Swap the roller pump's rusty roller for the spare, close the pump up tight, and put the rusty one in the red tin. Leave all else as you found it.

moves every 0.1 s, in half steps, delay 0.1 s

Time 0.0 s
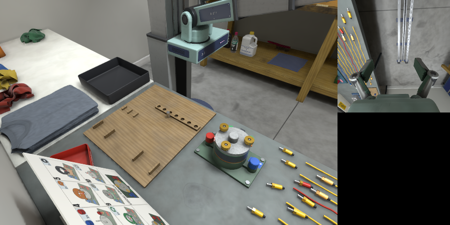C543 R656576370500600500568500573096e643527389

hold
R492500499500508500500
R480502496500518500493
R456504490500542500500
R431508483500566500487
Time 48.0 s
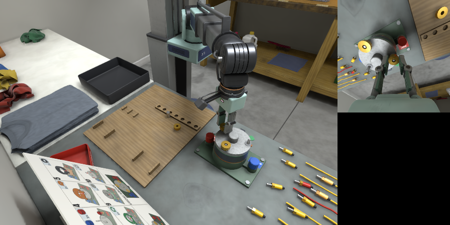C543 R537615357500600500450500587026e537563382

R500498500500362500510
R500498500500402500509
R500498500500446500500
R500500500
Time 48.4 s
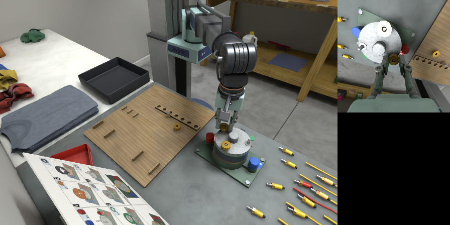C543 R537615357500600500404500528029e537562382

R500500500
R500494500
R500486500500508500500
R500484500500548500500
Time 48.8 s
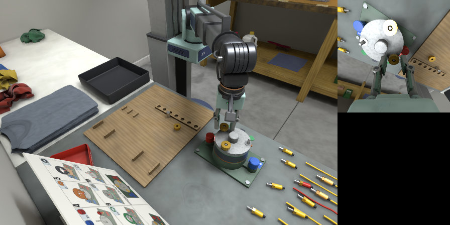C543 R537615357500600500402500519035e537562382

R500488500500592500500
R500494500500626500500
R500498500500640500500
R500500500500644500500
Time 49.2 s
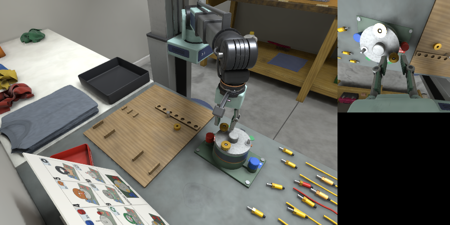C543 R537613357500600500418500557035e537560382

R500500500500644500500
R500500500500644500500
R500500500500644500500
R500500500500644500500
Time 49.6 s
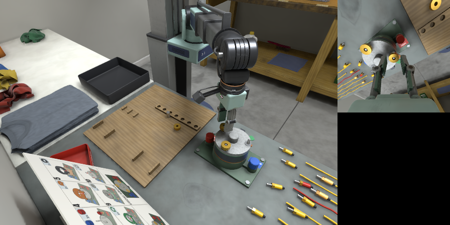C543 R537613357500600500486500599035e537560382

R500500500500644500500
R500500500500644500500
R500500500500646500500
R500500500500646500500
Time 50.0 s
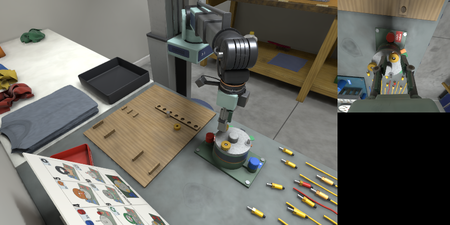C543 R537613357500600500564500577035e537560382

R500500500500646500500
R500500500500644500500
R500500500500644500500
R500500500500644500500
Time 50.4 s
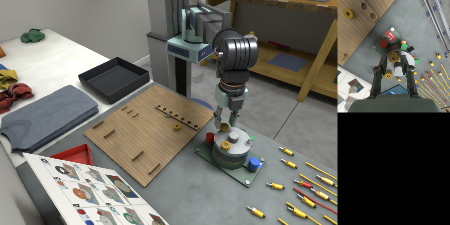C543 R537613357500600500600500504035e537560382

R500500500500644500500
R500500500500644500500
R500500500500644500500
R500500500500646500500
